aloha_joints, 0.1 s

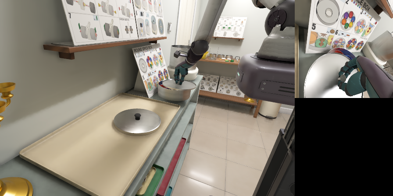R joints 47 49 7 119 14 -25 -14, 412 -285 113, 0 1 -100, 71 -70 -1, 11, tips 15 33 124, 25 59 125, 6 60 125, -10 43 56, -22 42 51. Torso joints 864. Base. Camera 199 620 400, 38 -84 -40, -90 -43 4
[0.813, 0.849, 0.130, 2.075, 0.252, -0.434, -0.245, 0.12, 0.015, 0.033, 0.124, 0.025, 0.059, 0.125, 0.006, 0.060, 0.125, -0.010, 0.043, 0.056, -0.022, 0.042, 0.051, 0.864, 0.000, 0.000, 0.000]

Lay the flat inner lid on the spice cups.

[0.827, 0.897, 0.105, 1.905, 0.239, -0.310, -0.263, 0.01, 0.017, 0.053, 0.117, 0.022, 0.048, 0.121, 0.005, 0.051, 0.121, -0.011, 0.043, 0.056, -0.021, 0.042, 0.051, 0.864, 0.000, 0.000, 0.000]
